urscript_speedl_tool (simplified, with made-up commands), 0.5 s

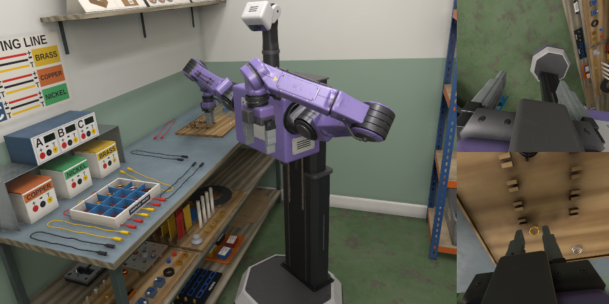R -158 661 2156, 0 100 0, 39 0 92, 34. L 60 412 1071, 0 100 0, -53 0 85, 94. Base. Camera 714, -3 37 93, 100 8 0

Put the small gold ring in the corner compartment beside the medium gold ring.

right: speedl(in_tool([-0.009, 0.001, 0.043, 0.00, 0.00, 0.00]), a=5)
right: rq_move(162)
left: speedl(in_tool([0.000, 0.000, 0.000, 0.00, 0.00, 0.00]), a=5)
left: rq_move(0)
set_base([0.000, 0.000, 0.000])
